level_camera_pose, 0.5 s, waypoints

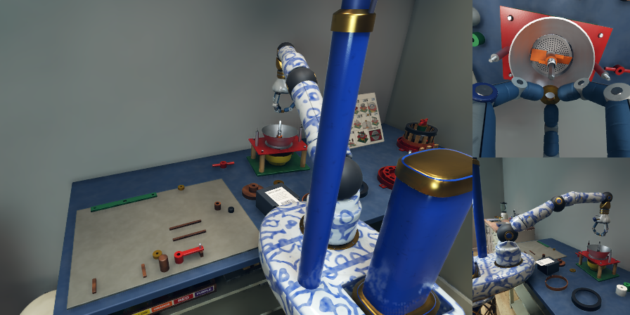R 200 419 1231, 0 100 -1, -99 0 12, 19, tips 0 -19 132, 15 9 132, -15 9 132. Base. Camera 686, 0 47 88, 100 0 0
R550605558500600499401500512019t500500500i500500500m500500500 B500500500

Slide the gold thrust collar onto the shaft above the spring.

R549615558500600498401501512005t500502498i496498498m502498498
